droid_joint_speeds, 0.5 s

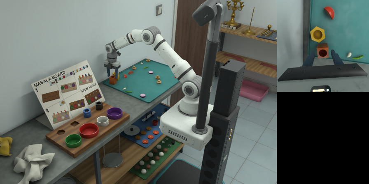R joints 0 47 75 0 57 77, 716 -1 69, 1 0 -100, -97 -23 -1, 55. Torso joints 494. Base. Camera -558 1334 1043, 52 -68 -52, -79 -61 1

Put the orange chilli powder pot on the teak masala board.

[0.00, 0.05, 0.01, 0.00, -0.07, 0.00, 0.50, 0.000, 0.000, 0.000, 0.000]
